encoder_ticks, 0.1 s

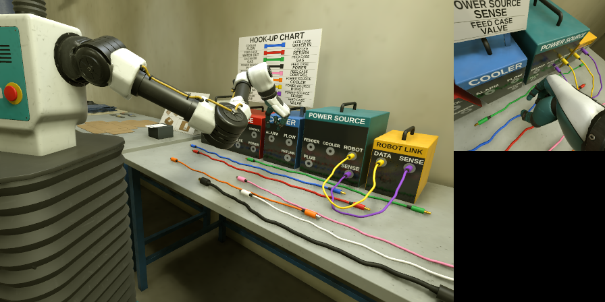R joints 24 58 97 35 -93 91, 491 -571 195, 34 25 -91, 15 -97 -21, 13, tips 15 27 124, 15 66 126, 6 43 74, -10 40 66, -21 39 60. Torso joints 319. Base. Camera -537 -634 377, 93 23 -28, 24 -97 3
2319,2711,3150,2450,988,3082,13,15,27,124,15,66,126,6,43,74,-10,40,66,-21,39,60,319,0,0,2048

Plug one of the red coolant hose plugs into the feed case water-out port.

2316,2716,3149,2454,992,3083,12,15,27,124,15,66,126,7,43,74,-10,40,66,-21,39,60,319,28,53,2067
